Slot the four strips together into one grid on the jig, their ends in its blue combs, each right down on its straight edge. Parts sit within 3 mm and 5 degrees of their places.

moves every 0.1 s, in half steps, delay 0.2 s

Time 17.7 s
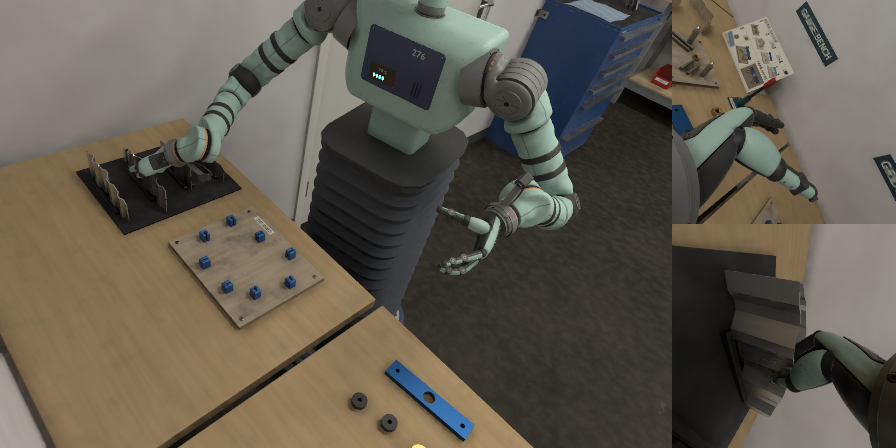C543 R410701491449564557426500433000t514533605i519543604m504543603e465664554 L567635392401492493497461592081t513510603i518411604m503411605e658664461

R501422502e490492497
R501438502
R500460503
R501480502
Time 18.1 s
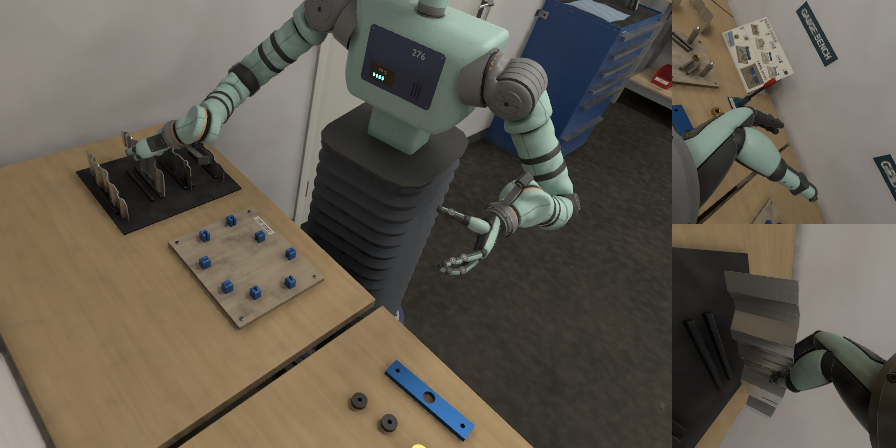C543 R411687491449565557426500433000t514533605i519543604m504543603e464662554 L567635392401492493497461592081t513510603i518411604m503411605e658664461

hold
R500496500
hold
R501496502
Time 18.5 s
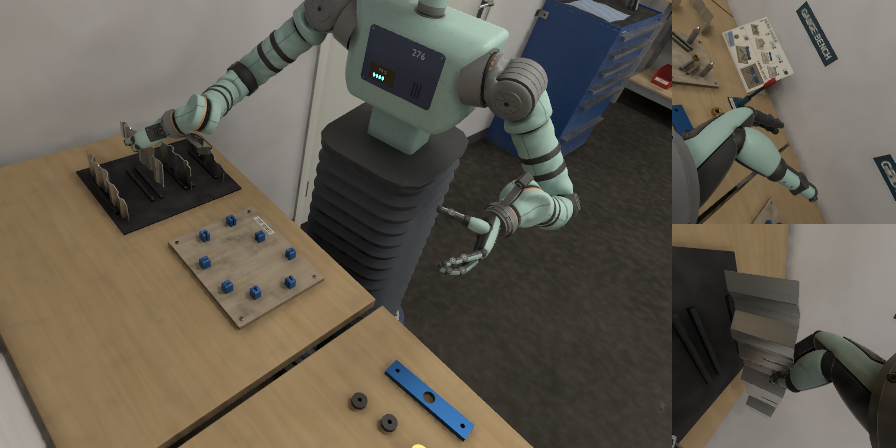C543 R410682491449564557425500433000t514533605i519543604m504543603e463662553 L567635392401492493497461592081t513510603i518411604m503411605e658664461

R506490501500496500500
R510486497500490500500
R518480494500480500500
R524476492500472500500
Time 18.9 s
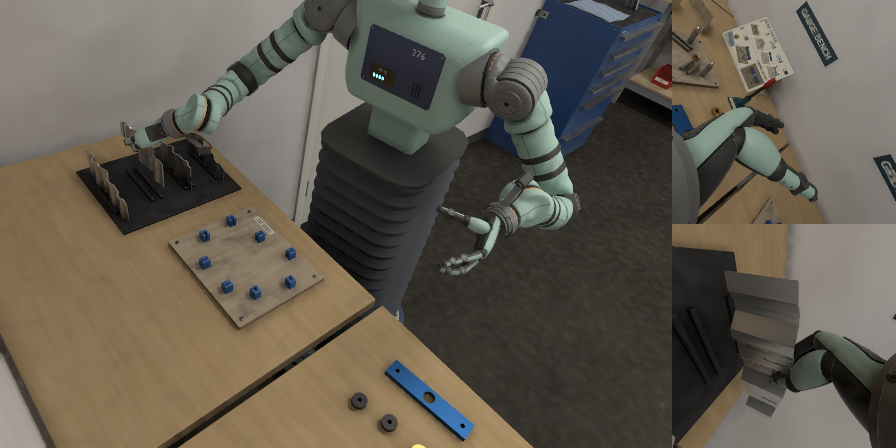C543 R411681491448564557426500433000t514533605i519543604m504543603e463662554 L567635392401492493497461592081t513510603i518411604m503411605e658664461

R530478490500468500500
R533486488500464500500
R535492487500462497500
R535494487500462497500e481466539
